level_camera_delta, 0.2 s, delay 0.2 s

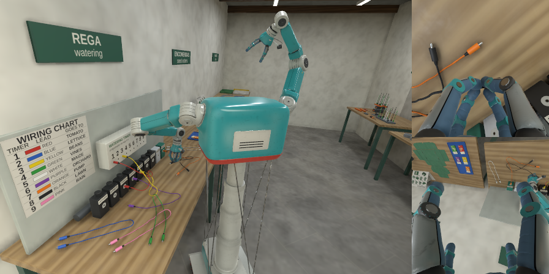R 306 -40 1350, -42 77 48, -85 -15 -50, 126, tips 0 -73 123, 72 0 123, 0 72 123, -72 0 123. L -183 683 1266, -11 99 -6, -19 -8 -98, 6, tips 0 10 122, 5 0 121, 0 -10 121, -16 0 123. Base. Camera 777, 2 36 93, 100 -5 0

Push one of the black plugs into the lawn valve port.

R500500500 L456497477499566508494t500484490i482500486m500521486r524500485 B500500500
